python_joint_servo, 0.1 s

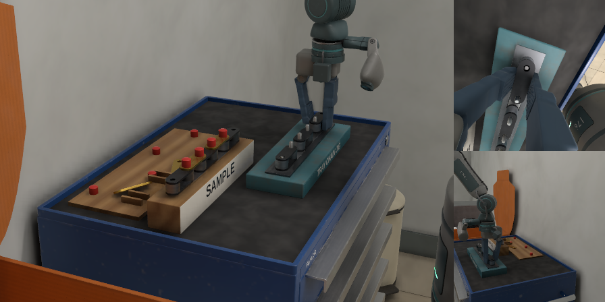R joints 29 24 119 0 38 -115, 429 -225 50, -1 0 -100, -100 7 1, 21. Torso joints 253. Base. Camera 177 1174 558, 29 -88 -38, -95 -32 1
arm.servo_j([0.512, 0.414, 2.079, -0.002, 0.655, -2.013])
arm.gripper.move(0.021)
torso.move(0.253)
base.move(0.000, 0.000, 0.000)

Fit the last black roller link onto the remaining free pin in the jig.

arm.servo_j([0.512, 0.420, 2.080, -0.002, 0.648, -2.013])
arm.gripper.move(0.000)
